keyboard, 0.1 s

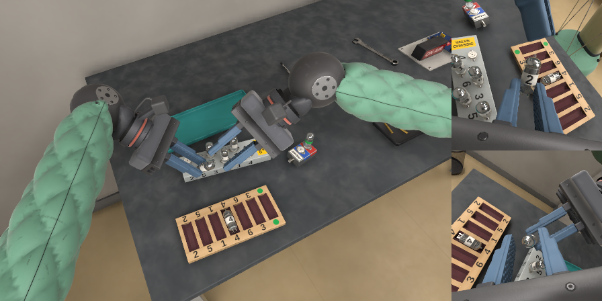R -27 432 291, -76 57 -31, -64 -61 47, 30. L -81 480 302, 75 64 -18, -23 0 -97, 18. Camera 1396, -4 82 58, 100 5 0

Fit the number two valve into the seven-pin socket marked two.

R> a2 f5 i1 j1 L> x4
